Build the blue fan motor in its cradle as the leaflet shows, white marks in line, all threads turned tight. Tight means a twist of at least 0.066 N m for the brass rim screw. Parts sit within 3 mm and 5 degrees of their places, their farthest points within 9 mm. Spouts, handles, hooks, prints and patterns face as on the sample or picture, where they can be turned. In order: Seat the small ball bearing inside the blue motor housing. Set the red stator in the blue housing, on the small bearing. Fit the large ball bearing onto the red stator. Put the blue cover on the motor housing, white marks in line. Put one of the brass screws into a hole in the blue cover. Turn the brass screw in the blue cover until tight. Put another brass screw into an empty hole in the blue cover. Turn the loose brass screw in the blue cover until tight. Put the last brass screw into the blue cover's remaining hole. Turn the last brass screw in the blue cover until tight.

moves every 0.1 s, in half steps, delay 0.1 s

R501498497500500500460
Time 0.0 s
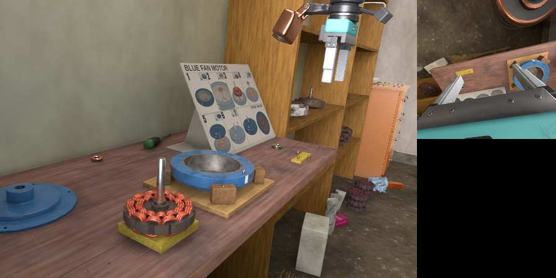C515 R572514438500600500444500417110

R499496498501506502460
R496492498503514505460
R487490499507524510475
R476492500508534514500
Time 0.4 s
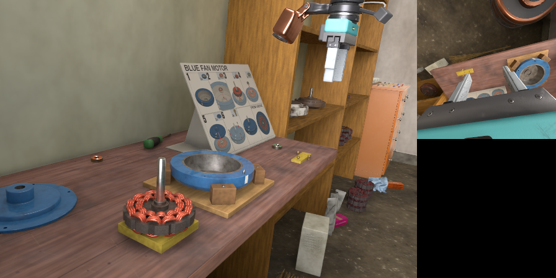C515 R571514439499600501441500419070

R460498500507542520500
R443504503506546521500
R425510503507548523500
R407518503507548521500
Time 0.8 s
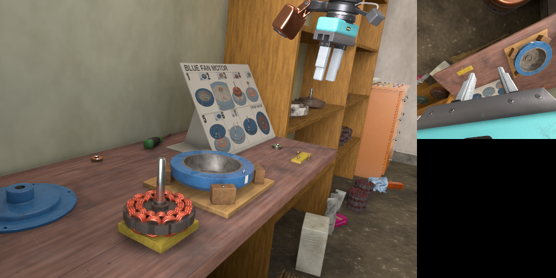C515 R565514439490599505425496434049

R390528504507548522500
R374536505508548522500
R362540508507546522500
R354544508508544521500
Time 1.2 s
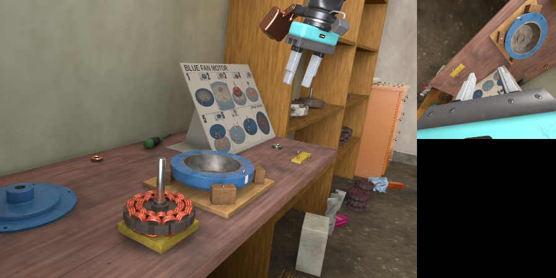C515 R551517440482598512413490452049

R350548507507540520500
R349550505507538519500
R350550506506534518500
R350550506504532517500
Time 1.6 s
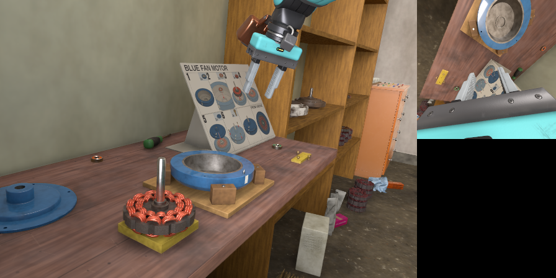C515 R526526442476595521405481475049

R353552506503532516500
R355552506504536516500
R354552505501536515500
R354552506497534514500
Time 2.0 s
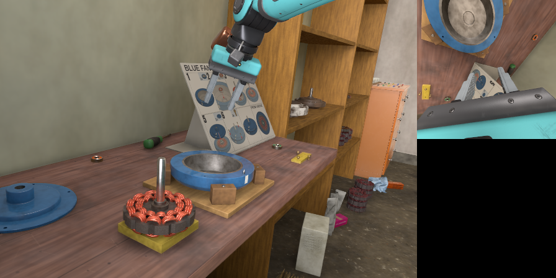C515 R503534443473592527404474492049

R352554504494530511500
R351556505493528511500
R352556502491528512500
R354556503492530512500
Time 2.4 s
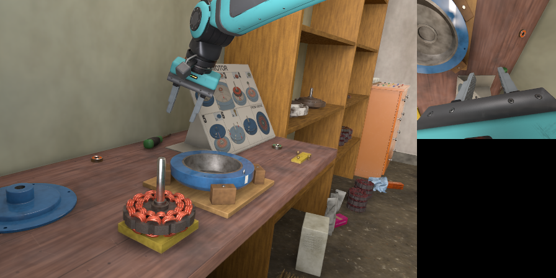C515 R483542444472592529405469507049

R354556503490534512500
R354556502489536513500
R355556504488540514500
R360556502487542515500
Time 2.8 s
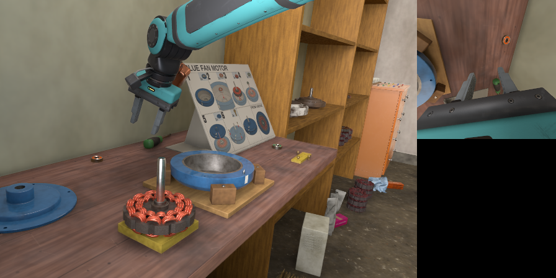C515 R461551445472591529410464525049

R370552503486546516500
R384548502486546516500
R404542502485548516500
R425534501486548515500
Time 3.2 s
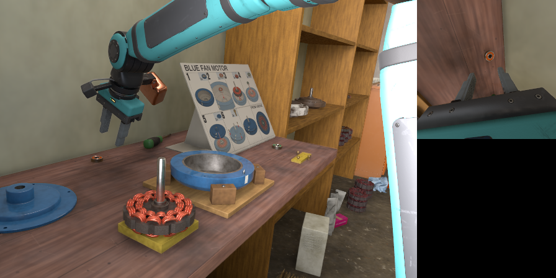C515 R438560446472591529424460551049

R448526499486544515500
R467520498487538513500
R484510498491528511500
R493504499
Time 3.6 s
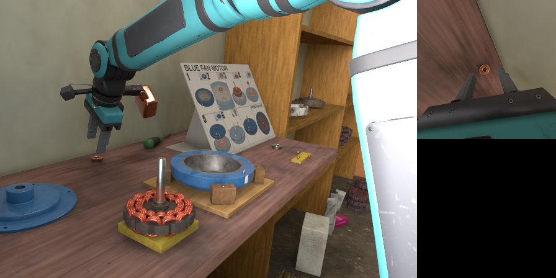C515 R430565447472592529441460570049

hold
hold
hold
hold
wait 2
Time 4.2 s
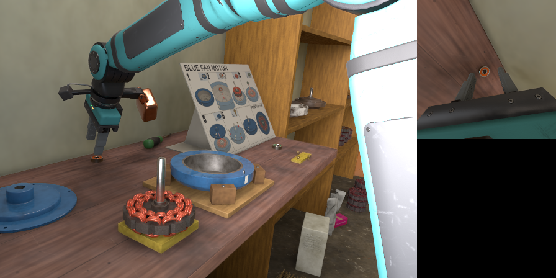C515 R429566447471591529445460573049

R502494497
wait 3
R502496497
R510490497
R518484496500502497500
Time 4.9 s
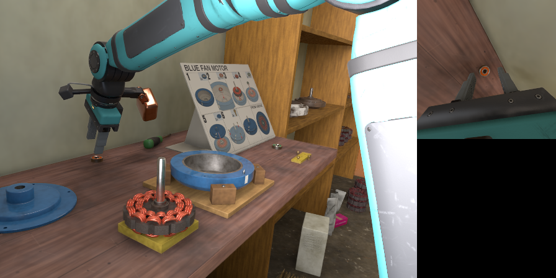C515 R429565446471591529445460573049

R522488496495502494500
R520498500488500486500
R511514505479500478500
R500526510471500472500
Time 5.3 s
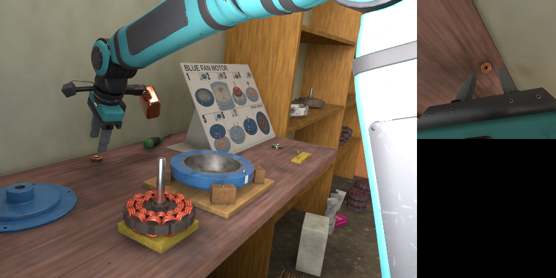C515 R432564446474593527444463574049

R492534514465500467500
R488534513465500467500
R489534512468500469500
R492532507475500476500
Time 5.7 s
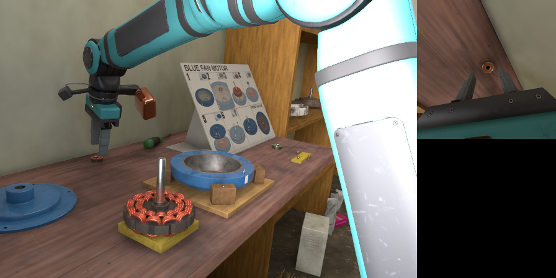C515 R431569448489599512440484579049

R495530504484500485500
R499526502
R500518500
hold
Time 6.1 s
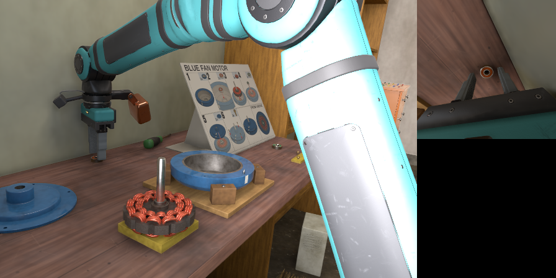C515 R430574449499600501439499579049

R500502497
hold
hold
hold
R501498498500500500460
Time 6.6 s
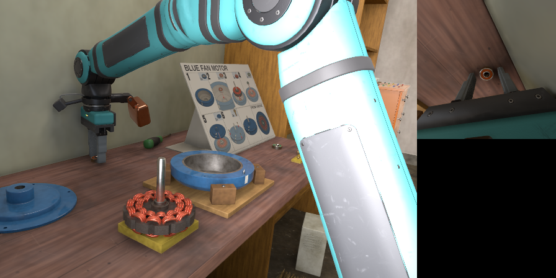C515 R430575449500600500439500579049

R501498498500500500460
R501496498500500500460
R501496498500500500470
R501496498500498500500
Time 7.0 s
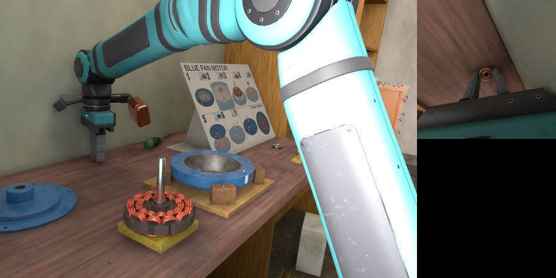C515 R430575449500600500439500579028

R502492497500492500500
R505486496500482500500
R515478491500470500500
R529470487500460500500
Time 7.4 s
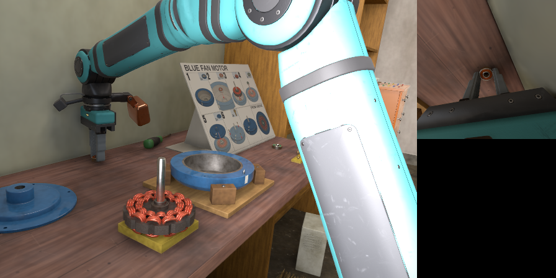C515 R430575449500600500435500576028

R547464480500454500500
R564460473500452500500
R583458464501450499500
R599454458502450499500
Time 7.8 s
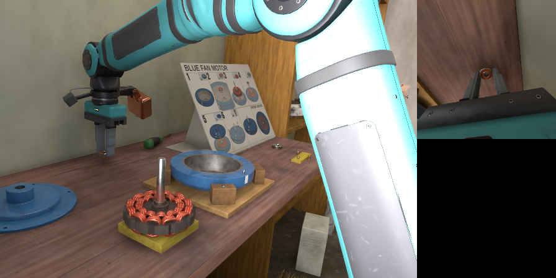C515 R437570447500600500419500559028

R615454452502452499500
R625454449500454500500
R628456448500456500500
R625458448500458500500
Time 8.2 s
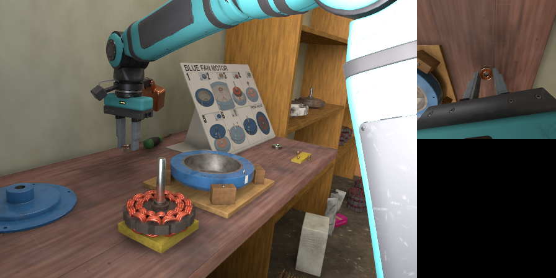C515 R455563440500600500407500536028

R625460450500460500500
R624462448499460498500
R628462448500458498500
R629464447500454498500
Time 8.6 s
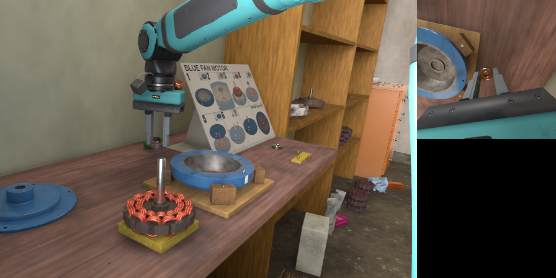C515 R474557432500600500401500515028

R623470449500452500500
R614476452500450500500
R599484457500450500500
R585492465500450498500
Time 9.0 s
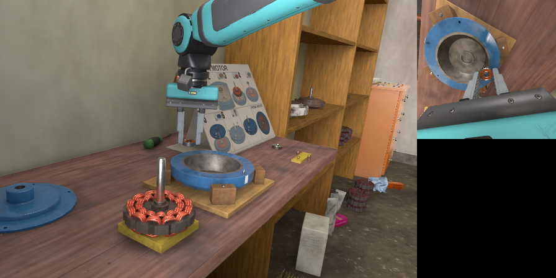C515 R490553426500600500400500492028

R567500471500450498500
R552508478500452498500
R534514485500456500500
R519514490500464500500
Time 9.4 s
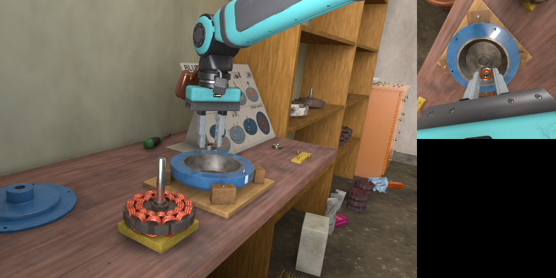C515 R502553421500600500406500466028

R509510495500476500500
R504506497
hold
hold
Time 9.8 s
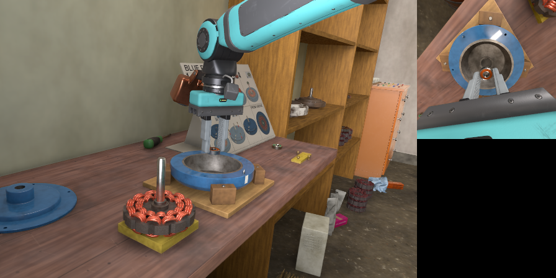C515 R504556420500600500413500452028

hold
R501508498
R501520498
R501542498
R501558498
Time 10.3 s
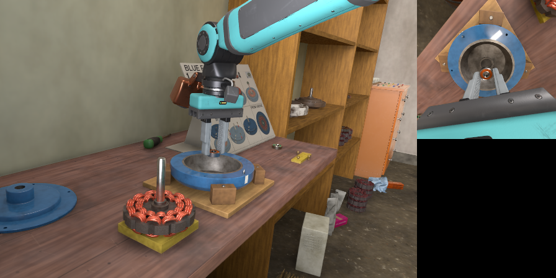C515 R504558420500600500413500451028

R502564497
R501558498
R501544498
R501532498
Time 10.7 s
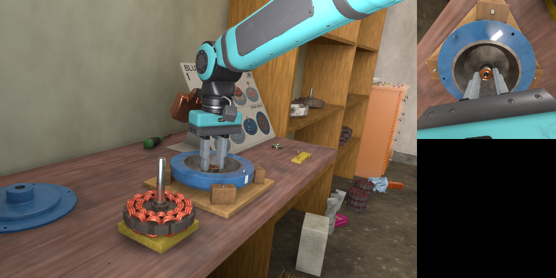C515 R504567420501600500413500451028

R501524498
R501518498
R501512498
hold
hold
